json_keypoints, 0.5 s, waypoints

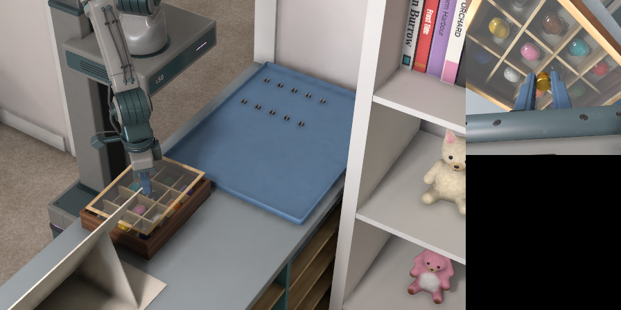R 423 -445 84, 5 3 -100, -72 69 -1, 19. Base. Camera 1302 -1418 1291, -42 63 -65, 84 55 0
{"arm": {"points": [418.0, -449.0, 204.3, 437.5, -458.8, 84.7, 409.4, -432.0, 84.3]}, "base": [0.0, 0.0, 0.000]}

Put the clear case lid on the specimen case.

{"arm": {"points": [416.0, -452.1, 194.7, 429.6, -454.8, 75.1, 414.9, -440.8, 74.9]}}
